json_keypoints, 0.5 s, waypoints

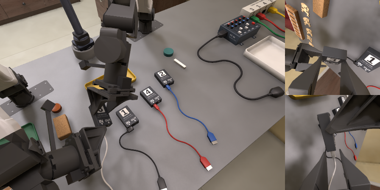R 388 -186 82, 10 82 -56, 34 50 80, 32. L 341 -147 91, 36 -58 -73, 15 81 -57, 44. Camera 617 -242 535, -43 40 -81, 69 73 0
{"right": {"points": [375.7, -285.1, 149.1, 379.2, -199.0, 61.8, 396.5, -173.3, 103.0]}, "left": {"points": [297.2, -77.1, 178.7, 345.4, -120.9, 72.9, 335.7, -172.7, 109.3]}}

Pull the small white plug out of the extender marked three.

{"right": {"points": [375.5, -279.5, 145.6, 383.1, -187.3, 68.0, 392.3, -173.8, 89.7]}, "left": {"points": [296.9, -77.2, 178.9, 344.4, -125.0, 75.9, 336.1, -168.7, 106.7]}}
